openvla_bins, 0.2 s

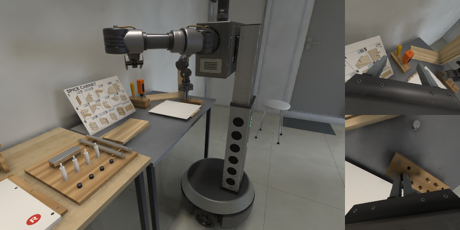R 112 -138 1534, 3 91 41, 96 -14 25, 6. L -259 -321 1233, -21 21 95, 96 -13 24, 80. Base. Camera 1279, -3 -91 -40

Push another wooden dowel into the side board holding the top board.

128 122 125 128 128 128 0 128 128 128 128 128 128 185 128 128 128
